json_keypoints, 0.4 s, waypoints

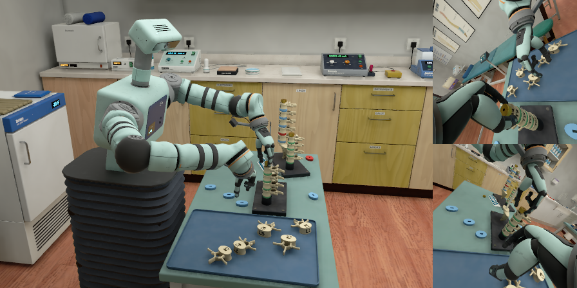R 486 -212 124, -22 13 -97, 50 87 0, 26, tips 12 13 104, 12 65 105, 6 37 62. L 539 -84 175, 0 0 -100, -71 71 0, 14, tips 13 -23 104, 12 -62 106, 5 -38 52. Base. Camera 666 -1331 724, -21 91 -36, 97 22 -1
{"right": {"points": [512.2, -227.9, 240.4, 474.3, -231.9, 124.3, 497.1, -192.5, 124.5], "thumb": [12.2, 12.9, 104.3], "index": [12.2, 65.3, 105.3], "middle": [5.6, 36.8, 61.8]}, "left": {"points": [539.1, -84.2, 295.2, 527.2, -72.2, 175.2, 551.2, -96.4, 175.2], "thumb": [13.2, -23.1, 103.9], "index": [11.8, -61.8, 105.8], "middle": [5.3, -37.8, 52.4]}, "base": [0.0, 0.0, 0.000]}

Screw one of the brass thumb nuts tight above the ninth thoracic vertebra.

{"right": {"points": [511.1, -227.5, 241.1, 473.2, -231.8, 125.0, 496.3, -192.0, 125.2], "thumb": [12.3, 13.2, 104.3], "index": [12.2, 65.7, 105.3], "middle": [5.6, 36.9, 61.9]}, "left": {"points": [523.1, -62.4, 295.5, 509.9, -49.2, 175.6, 535.9, -75.3, 175.5], "thumb": [13.1, -18.4, 103.8], "index": [12.9, -58.1, 104.8], "middle": [5.3, -37.3, 53.1]}, "base": [0.1, 0.7, -0.001]}
